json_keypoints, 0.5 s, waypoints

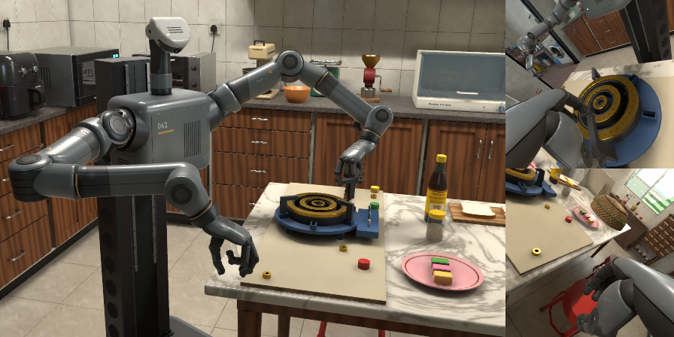R 564 -250 123, 0 -1 -100, 71 70 0, 30, tips 17 23 123, 26 70 125, 6 70 124, -13 40 66. L 483 395 152, 0 1 -100, 20 98 1, 31, tips 16 -14 124, 26 -79 125, 6 -45 64, -14 -43 56. Base. Camera 1270 -1042 681, -61 74 -29, 77 64 2
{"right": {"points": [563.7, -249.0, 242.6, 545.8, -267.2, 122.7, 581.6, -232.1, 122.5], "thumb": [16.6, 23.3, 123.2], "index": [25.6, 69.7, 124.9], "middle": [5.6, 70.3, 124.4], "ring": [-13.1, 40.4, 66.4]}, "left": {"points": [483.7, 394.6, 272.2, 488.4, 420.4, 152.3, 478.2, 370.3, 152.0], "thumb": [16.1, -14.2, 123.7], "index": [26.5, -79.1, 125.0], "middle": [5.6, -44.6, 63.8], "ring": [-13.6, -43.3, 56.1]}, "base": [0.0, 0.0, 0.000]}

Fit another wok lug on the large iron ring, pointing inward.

{"right": {"points": [563.7, -249.5, 242.8, 545.6, -267.8, 122.9, 581.8, -232.2, 122.7], "thumb": [16.5, 23.3, 123.2], "index": [25.6, 69.6, 124.9], "ring": [-13.3, 40.4, 66.5]}, "left": {"points": [490.1, 378.9, 259.9, 496.8, 396.3, 140.0, 482.9, 363.1, 139.8], "thumb": [22.8, -49.3, 114.7], "index": [23.5, -43.1, 113.9], "middle": [5.6, -44.6, 63.7], "ring": [-13.5, -43.3, 56.0]}}
